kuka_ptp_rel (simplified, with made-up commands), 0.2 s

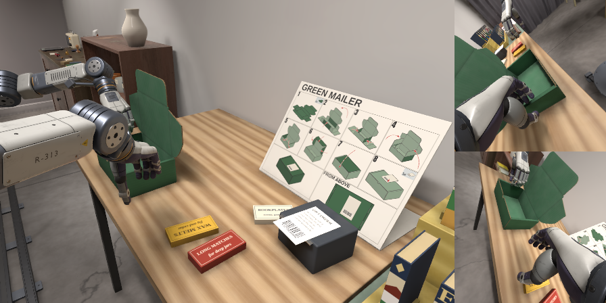R joints -21 75 2 121 82 -42 -22, 415 -321 926, 6 6 -100, 72 69 8, 70, tips 15 5 124, 21 89 125, 4 89 125, -13 90 122, -27 90 109. L joints 40 26 -42 87 77 -79 -57, 522 70 889, 1 -6 -100, 6 100 -6, 27, tips 15 -25 124, 21 -70 126, 4 -65 122, -12 -69 122, -27 -71 109. Torso joints 754. Base. Camera 209 -900 1293, 56 70 -44, 78 -63 0

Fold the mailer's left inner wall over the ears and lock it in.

R: PTP_REL {A1 -0.25, A2 0.01, A3 0.23, A4 -0.02, A5 0.11, A6 0.06, A7 -0.13}
R: GRIP(70.0)
L: PTP_REL {A1 0.47, A2 0.18, A3 0.19, A4 0.72, A5 0.21, A6 -0.63, A7 0.79}
L: GRIP(38.4)
L: SET_thumb({thumb_x -0.2, thumb_y 3.3, thumb_z 0.9})
L: SET_index({index_x 0.0, index_y -3.1, index_z 1.0})
L: SET_middle({middle_x 0.9, middle_y -6.2, middle_z 1.1})
L: SET_ring({ring_x 0.0, ring_y -2.8, ring_z -0.1})
L: SET_little({little_x 0.1, little_y -2.8, little_z 0.0})
